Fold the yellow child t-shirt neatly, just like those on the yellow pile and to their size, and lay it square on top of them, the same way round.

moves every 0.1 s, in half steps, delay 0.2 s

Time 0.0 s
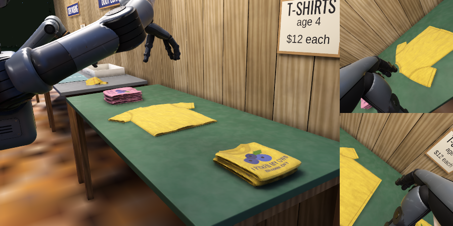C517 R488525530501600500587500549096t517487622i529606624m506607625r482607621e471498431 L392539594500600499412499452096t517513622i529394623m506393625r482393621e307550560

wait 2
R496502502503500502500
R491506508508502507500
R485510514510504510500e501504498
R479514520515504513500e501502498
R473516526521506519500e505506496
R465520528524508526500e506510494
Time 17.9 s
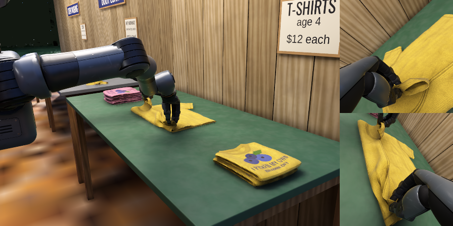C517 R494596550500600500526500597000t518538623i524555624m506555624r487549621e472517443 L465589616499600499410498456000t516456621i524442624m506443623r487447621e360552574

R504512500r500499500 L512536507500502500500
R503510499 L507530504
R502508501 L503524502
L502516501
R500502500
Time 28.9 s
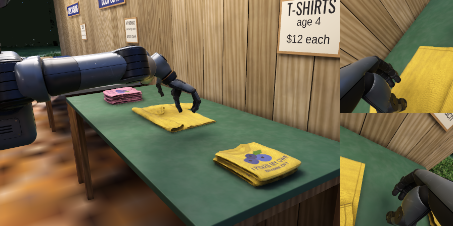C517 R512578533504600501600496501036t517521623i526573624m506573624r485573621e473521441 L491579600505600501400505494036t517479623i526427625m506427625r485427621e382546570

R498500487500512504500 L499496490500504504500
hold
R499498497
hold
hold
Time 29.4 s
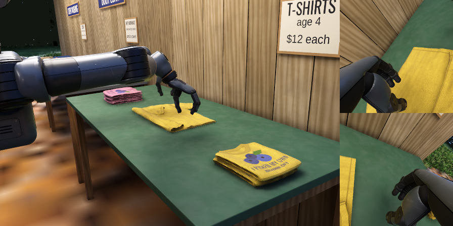C517 R511578530500600500599500490036t517521623i526573624m506573624r485573621e473521441 L491578597500600500400500498036t517479623i526427625m506427625r485427621e384545570

B500500501
B500500508
B500500521
R498500503 L496498502 B500500538
B500500552
R494500506498500499500 B500500563
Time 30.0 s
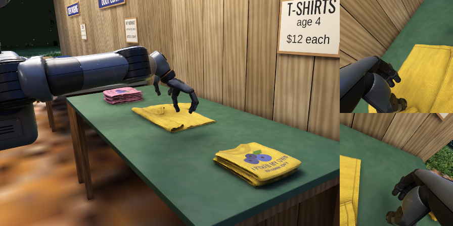C517 R508578535500600500600500493036t517521623i526573624m506573624r485573621e473521443 L486578602500600500400500494036t517479623i526427625m506427625r485427621e381545570

L496500502 B500500569
L497500501 B500500573
B500500573
R498498499 B500500571
B500500565
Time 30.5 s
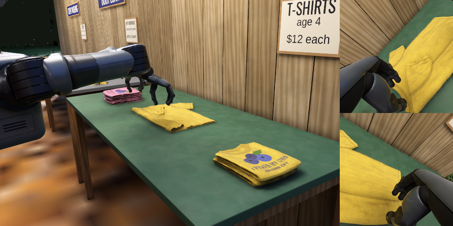C517 R482578569500600500598500518036t517521623i526573624m506573624r485573621e470521470 L443578628500600500405500470036t517479623i526427625m506427625r485427621e352545572

B500500556
B500500543
R504500498 L504498498 B500500529
R506500497 L506498497 B500500513
R506500497 L508500498 B504500502
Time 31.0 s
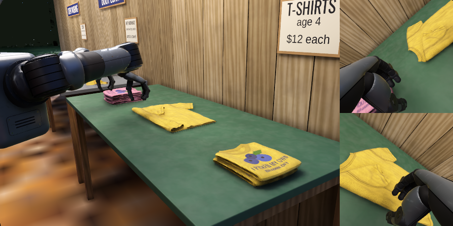C517 R453578592500600500592500538036t517521623i526573624m506573624r485573621e462521494 L403578641500600500413500451036t517479623i526427625m506427625r485427621e324545566

B514500498
B528500499
B539500500
B548500500
B555500500
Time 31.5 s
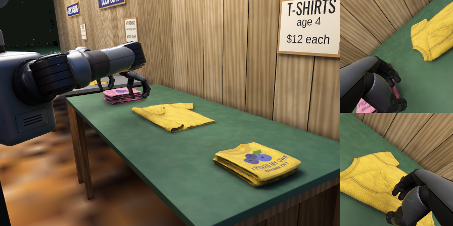C517 R456577598500600500592499539036t517521623i526573624m506573624r485573621e465521501 L406577648500600501414501450036t517479623i526427625m506427625r485427621e325545570

B558500500
B556500501
B552500501
B545500501
B536500500
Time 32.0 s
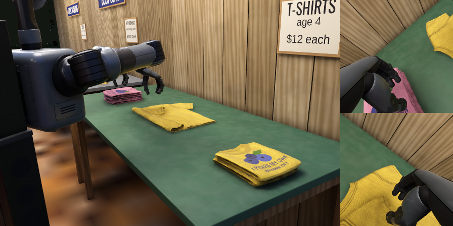C517 R472578624500600500592500539036t517521623i526573624m506573624r485573621e480521525 L422578674500600500414500450036t517479623i526427625m506427625r485427621e340545595

R499496495 B525500500
B512500500
L497494494500500500500 B502500494
B499500482
R500496496 L500494496 B499500466
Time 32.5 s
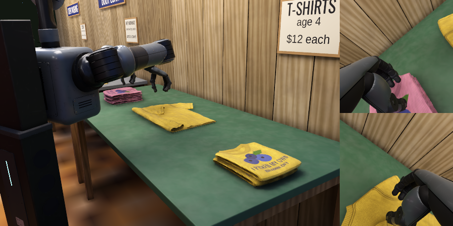C517 R480578637500600499592500539036t517521623i526573624m506573624r485573621e489521540 L430579686500600500414500450036t517479623i526427625m506427625r485427621e349545609

B500500451
R509504501 L509504501 B500500439
L505500499 B500500432
R500498496 L502496497500502500500 B500500428
B500500427
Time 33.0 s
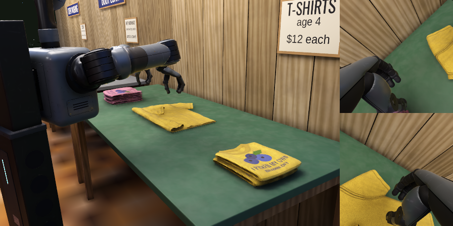C517 R502578620500600499597500524036t517521623i526573624m506573624r485573621e495521526 L460578676500600500407500464036t517479623i526427625m506427625r485427621e365545613

B500500429
B500500434
B500500443
R497498501 B500500454
B500500468
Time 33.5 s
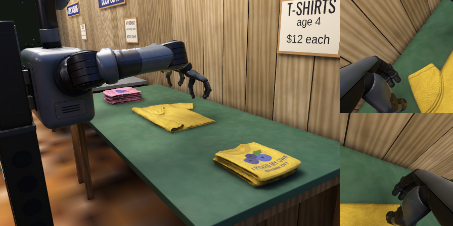C517 R531578585500600500600500498036t517521623i526573624m506573624r485573621e500521496 L505578651500600500400500490036t517479623i526427625m506427625r485427621e399544615

R495498504 L495500504 B500500483
L494500506500498500500
hold
R499500502 L497500501
R500500500
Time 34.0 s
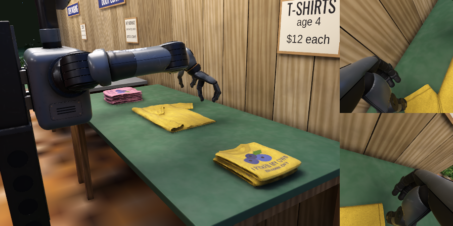C517 R538578573500600500599500490036t517521623i526573624m506573624r485573621e500521485 L518578641499600500400499498036t517479623i526427625m506427625r485427621e412544613

hold
hold
hold
R500512500 L500512500
R500526500 L500528500
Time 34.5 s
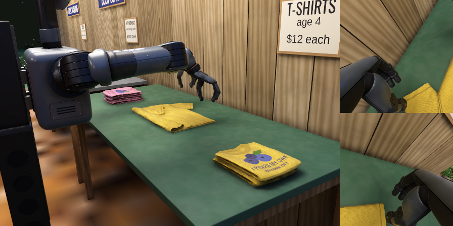C517 R538578574500600500600500490036t517521623i526573624m506573624r485573621e500521485 L517578642500600500400500498036t517479623i526427625m506427625r485427621e411545613

R500540500 L500544500
R500548500 L500552500
R498554499 L500554500
R497552501 L500556500
R500552500 L501556498
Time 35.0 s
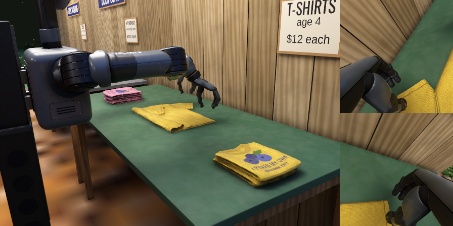C517 R538587574500600500600500490036t517521623i526573624m506573624r485573621e500525486 L517587641500600500400500498036t517479623i526427625m506427625r485427621e411548612

R500550500e495520504 L501554498
R500544500e495514504 L500544500500502500500
R500530500 L500532500
R500516500 L500516500
R498504499 L498506499
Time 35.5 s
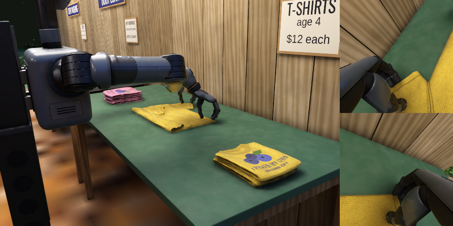C517 R538600574500600500600500490036t517521623i526573624m506573624r485573621e499531487 L518601641500600500400500499036t517479623i526427625m506427625r485427621e411553610

hold
hold
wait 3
L499498502
hold
hold
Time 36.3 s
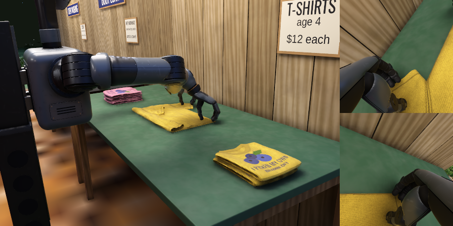C517 R538601574500600500600500490036t517521623i526573624m506573624r485573621e499533488 L517603641500600500400500499036t517479623i526427625m506427625r485427621e411554610

hold
R500502500 L500502500
R500504500 L500504500
R500506500 L501506498
R500506500 L501506498
R500506500 L498506499
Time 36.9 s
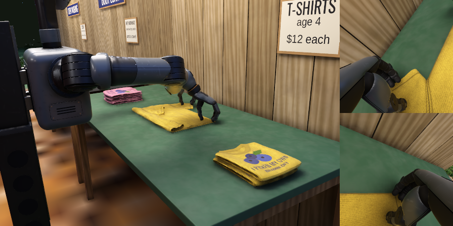C517 R538602574500600500600500490036t517521623i526573624m506573624r485573621e499533488 L517603641500600500400500498036t517479623i526427625m506427625r485427621e411554610

R500506500 L498506499
R500508500 L500506500
L502508501
L502508501
L500508500
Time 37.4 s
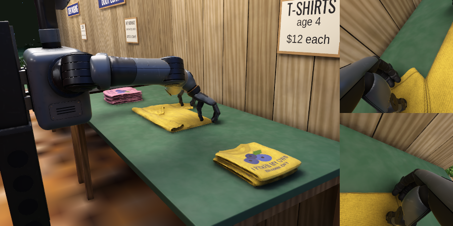C517 R538602574500600500600500490036t516520623i526573624m506573624r485573621e498533488 L517604641500600500400500499036t517479623i526427625m506427625r485427621e411555609

R500508500500502500500m500500501 L500510500
hold
Rt501500501
R500510500 Lm500499500
hold
R500510500
Rt501501500i500499500m500499500r500498500 L500510500t500497500i500501500m500501500r500504500
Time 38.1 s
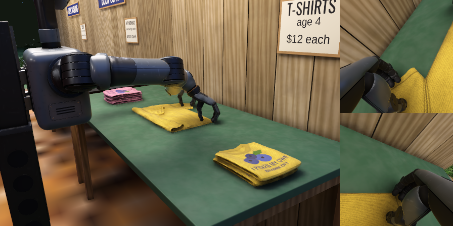C517 R538602574501600500599499489036t517521624i526573624m506573625r485573621e498534488 L517605641500600500400500499036t517480623i526427625m506427624r485427621e411555609

R497508501m500498500 Lt501491499i500504500m500502500r501506500
Rt500502499i500501500m500499500r500496500 L497512501t501483496i499509498m500504499
Rt501508498i500497499m500498499r500495500 Lt502475493i499514497m500507498r500503500
R497508501t501517496i499492499m500496499 L496510502t502478493i499513497m500508498r500503500
R497508501t502525493i499487497m500494498 L495508501t501489496r500503500
Rt502523492i499487497m500493498r500499500 Lt500497500m500504500r500504500
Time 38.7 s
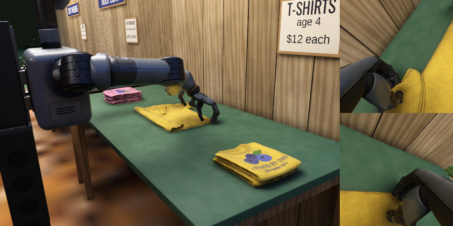C517 R537603574500600500599500489029t517526623i526571624m506571624r486568621e498534488 L517605641500600500400500499007t518459619i525438622m506433623r486433621e411556609

R497506501t502515495i499491498m500494499r500497500 L496508500t500502502i500503500m500502501r500504500
R497506501t501507498i500494499m500495500r500496500 Lt500503502i500502500r500504500
R496506500t501504499i500495499r500496500 L495510501t500504502i500501501r500504500
Ri500494499m500498501r500496500 Lt500504502
R497508501t500500501i500495499r500496500 L495510501t500504502i500500501m500500501
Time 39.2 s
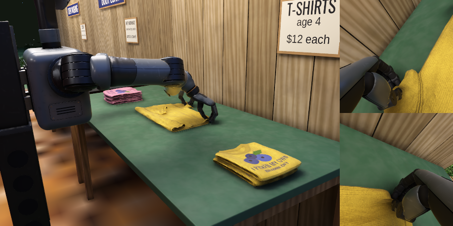C517 R537603574501600500599499489000t518546618i525561623m506562622r486564621e498534488 L517605641500600500400500499003t518458620i525440623m506438623r486439621e410556610

R497508501 L494512503t500499500i500502500m500502501r500501500
R495510501t500500501i500496499r500498500 L494512503r500502500
Rt501503499i500495499m500499500r500498500 L492512502t500493498i500505499m500503499
R494508503 L492512502r500502500
Rt501510496i499492498m500497500 L494512503t501490496i499507498m500504499
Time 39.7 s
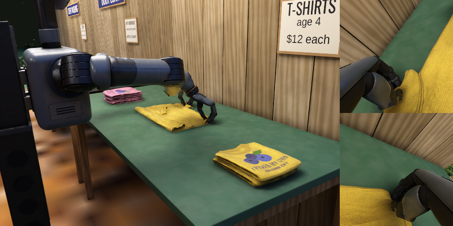C517 R536603574501600500599499489000t518545620i525560623m506560622r486559621e498534488 L516605641501600500400501499003t518460621i525441623m506440624r486442621e409556610

R495510501t502512495i499491497 L494512503r500501500
R495510501t502514493i499489496m500496499r500499500 Lt502484493i499511496m500505498r500501500
Rt502514494i499488496m500496499r500498500 L494512503t503483493i499512496m500505498
R495510501t503514494 Lt503483492i499513495m500506498r500501500
Ri499487496m500495499 L495512501t503482492r500501500
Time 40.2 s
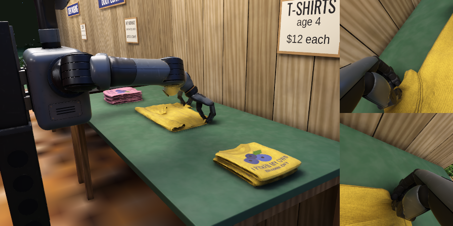C517 R535603574501600500599499489000t517546619i525559623m506558622r486558621e498534488 L515605641501600500400501499000t517457620i525442623m506442623r487444621e408556610

R496510502t503515493i499486495r500499500 L495512501i499514495m500506498r500501500
R496510502m500494498r500499500 Lr500501500
R496510500t503516493i499486495r500498500 Lt503482492i499515495m500507498r500501500
R497508501 Lt503481491r500501500
Li499515494r500501500
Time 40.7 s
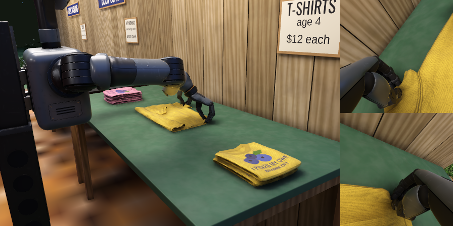C517 R535603575501600500599499489000t517547620i525559624m506557623r487556621e498534488 L514605641501600500400501499000t517457621i525442624m506443623r487445621e407556611

Rt503517492i499485495m500493498r500499500 L496512502t503480491i499515494m500507497r500502500
Ri499485494
Ri499484494m500493497r500499500
Rm500493497r500499500 Li499516494
Rm500493497r500499500
hold
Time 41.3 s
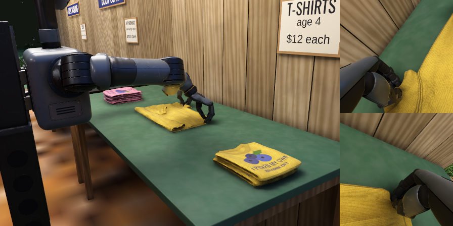C517 R534603575501600500599499489000t517549619i524557624m506557624r487553621e498534488 L514605641501600500400501499000t517457621i524442624m506443624r487448621e407556611

Rr500499500 Lt504479490
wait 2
L496508502
R500506500 L496500502m500508497
R498502499 L496490500500498500500
R498498499 L494478499500496500500r500501500
R497494498502498501500 L491466495500492500500
R495490497502496501500t503515492 L486460492500490500500
R495486497 L479460488502488501500
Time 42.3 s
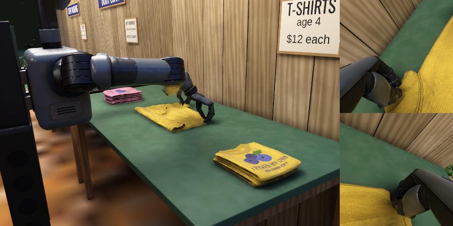C517 R534603575500600500599500489000t517549619i524557624m506557624r487553621e498534488 L513603641500600500400500497000t517457621i524443624m506444624r487448621e405556612

R495486497500496500500 L476462486500484500500i499516493
R494486494500496500500 L471466486500480500500
R492488493500496500500 L469466482500478500500
R492488493500494500500 L465470480500476500500
R492490493500494500500 L464474479500476500500
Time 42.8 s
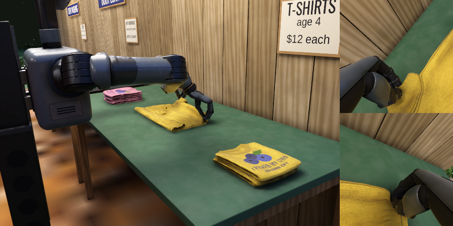C517 R533599574500600500600500493000t517550619i524557624m506557624r487552621e500532485 L508592638500600500401500484000t517457621i524443624m506444624r487449621e397555615

R492492493499494502500 L462480478499474502500
R490492494499494502500 L460486477499472502500
R491494492500494500500 L459490479500472500500
R491496492500494500500 L459494479500472500500
R491498492500494500500 L460500477499474502500e469500501
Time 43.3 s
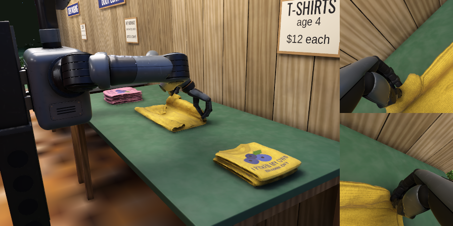C517 R531597572499600500600501498000t517550619i524557624m506557624r487552621e502530482 L498586632500600500408500461000t516457621i524443624m506444624r487449621e387555617

R492500493500494500500 L462506478499476502500e472500500
R491502495 L465510480500476500500e473504498
R491504495500496500500 L467516481500478500500
R494504494500496500500 L470522485499480502500
R494506494500496500500 L473524487499482502500
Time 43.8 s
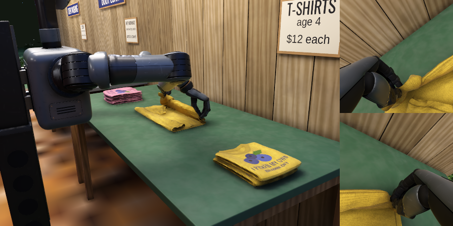C517 R528596570500600500600500503000t517550619i524557624m506557624r487552621e503529479 L487586626500600500420500440000t516457621i524443624m506444624r487449621e379556617

R495506497 L479528488500486500500
R497508498501498503500 L484532491500490500500
R498508499 L490530494500492500500
R498508499500498500500 L493526496
R498506499 L497520498
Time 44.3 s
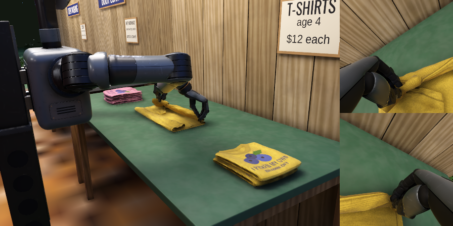C517 R527598569499600500600501506000t517550619i524557624m506557624r487552621e503530477 L480593623500600500430500428000t516457621i524443624m506444624r487449621e374560615

R498504499 L498516499
L500508500
hold
Rm500493497
hold
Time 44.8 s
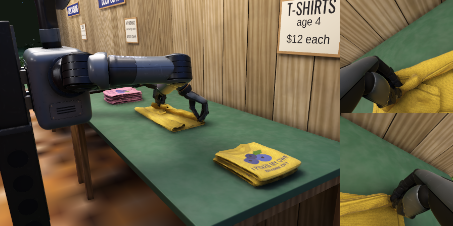C517 R526599569499600500600501507000t517550619i524557624m506557624r487552621e503530477 L479598622500600500432500427000t516457621i524443624m506444624r487449621e373562614

R499500497
R492500493
R484500488e503494490 L498500499
R480500486e503492490
R480500486 L498502499
R477500487
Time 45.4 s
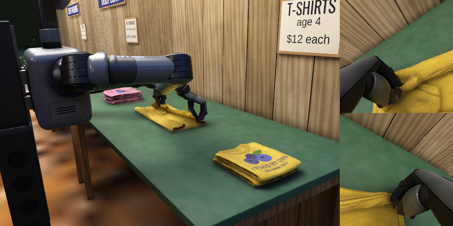C517 R524599567499600500600501507000t517550619i524557624m506556624r487552621e504530476 L479598622500600500432500427000t516457621i524443624m506444624r487449621e373562614

R479500488t503515493 L498504499i499515494
R486498492t502508496i499490496m500496498r500502500 L498500496t503486494i499511495m500505497r500498500
R490500497t500495501i500497499m500500499r500505500 L496500495t502499500i500503499m500500499r499494500
R492500498t499482504i501506501m500506501r499507499 L496500495t501511502i500495500m500494500r499493499
R494500499t500485504i500503501m500504501r499506500 L496500495t501510502i500497500m500497500r499493500
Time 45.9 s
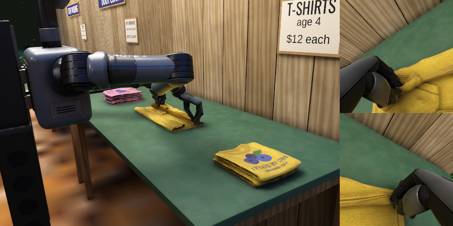C517 R519599565499600500600501507000t517549620i524557624m506556624r487554621e504529473 L479598622500600500432500427000t516457621i524443624m506443624r487448621e372562614

R496500500t500485503i501508501m500508501r499509500 L496500495t500515502i501491501m500492501r499491500
R493500500t500495501i500502500m500502500r500504500 L496500495t500506501i500497501m500497501r500495501
R493500500t500493500i501507500m500507500r499507500 L496500495t500507500i501494500m500493500r499493500
R494500499t500498500i500501500m500501500r500501500 L494500494t500501500i500499500m500498500r500498500
R494500499t500494500i501506500m500506500r500506500 L496500495t500505500i501494500m500494500r499494500
